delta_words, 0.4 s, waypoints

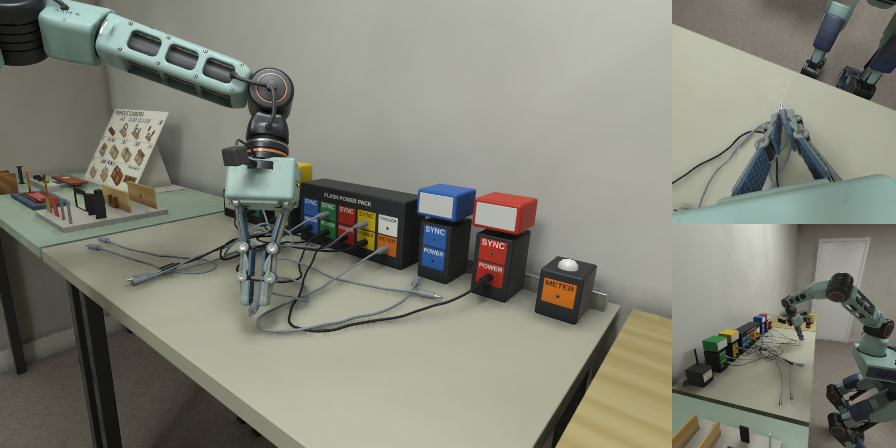R -105 253 551, -3 91 -42, -100 0 7, 11. Base. Camera 312, 0 27 96, 100 -2 0

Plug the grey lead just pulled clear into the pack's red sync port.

R right 16 up 29 away 48 ccw 29 close 11 B500500500
